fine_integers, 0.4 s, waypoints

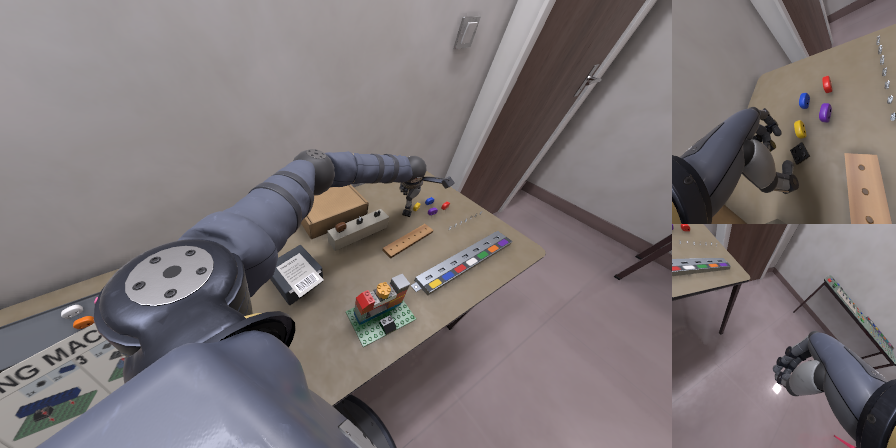R 397 -361 265, 0 0 -100, 100 0 0, 0, tips 16 43 123, 24 52 125, 6 49 125, -10 42 60, -22 40 55. L 746 321 60, 0 -1 -100, -94 -34 1, 26, tips 16 -18 106, 17 -76 107, 6 -43 74, -10 -40 66, -21 -39 60. Base. Head 46 46. Camera 107 58 600, 48 50 -72, 72 -70 0
39744,-36137,26516,22220,22201,19,0,1596,4281,12341,2422,5156,12514,577,4936,12460,-981,4150,6036,-2169,4024,5459,74601,32087,6026,25629,-17997,46,2645,1612,-1820,10619,1652,-7584,10731,608,-4346,7447,-995,-4001,6600,-2141,-3921,5964,0,0,0,8003,8000

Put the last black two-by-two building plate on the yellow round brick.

39712,-36121,26528,22220,22206,21,0,1568,4459,12321,2367,4983,12451,576,4849,12412,-991,4194,5971,-2146,4023,5462,75074,32592,-591,26161,-17366,-62,2563,1605,-1820,10604,1655,-7589,10726,609,-4352,7491,-1024,-4011,6636,-2109,-3911,5953,2,0,-2,7987,8000
